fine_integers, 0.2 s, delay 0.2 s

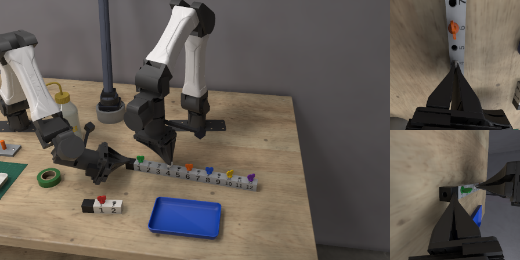R 280 88 32, -17 88 -45, -8 44 89, 0. L 305 215 43, 2 0 -100, 88 -48 2, 2. Camera 1117 256 710, -82 3 -57, 3 100 1
28040,8816,3188,2356,-25757,-15877,0,30475,21535,4333,26914,15956,241,250

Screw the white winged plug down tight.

28057,8811,3184,2355,-25757,-15877,0,30453,21547,4261,27007,15831,227,3248
